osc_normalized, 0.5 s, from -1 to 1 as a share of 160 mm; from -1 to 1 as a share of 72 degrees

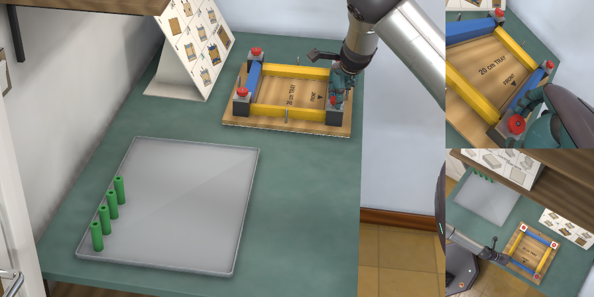R 354 -480 893, 0 1 -100, 18 -98 -1, 38, tips 15 20 124, 23 73 126, 6 74 125, -10 40 66, -21 39 59. Base. Camera 401 1028 1755, 14 -81 -57, -99 -17 0

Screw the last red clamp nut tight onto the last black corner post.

[0.000, -0.004, 0.004, -0.007, -0.001, 0.415, 0.21, 0.000, 0.000, 0.000, 0.000, 0.000, 0.000, 0.000, 0.000, 0.000, 0.000, 0.000, 0.000, 0.000, 0.000, 0.000, 0.000, 0.000, 0.000]
